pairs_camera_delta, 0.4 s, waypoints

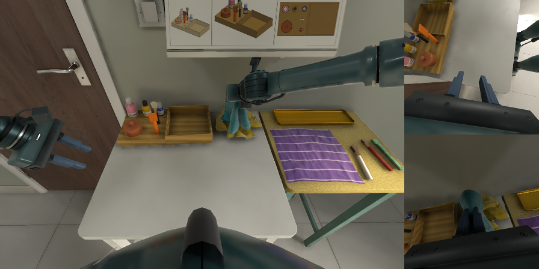R 124 -133 640, -4 -10 99, 100 -4 3, 9. L -305 57 467, 48 43 76, 1 87 -50, 36. Base. Head 0 46. Camera 538, 0 -70 -72

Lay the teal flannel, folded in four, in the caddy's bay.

R: position x=-43 y=+1 z=+39 rotation rx=+0.1 ry=-0.1 rz=-0.1 grip=-5 | L: position x=+0 y=+0 z=+0 | base forward=+0 left=+0 turn_left=+0.0 | head pan=+0.0 tilt=-0.1
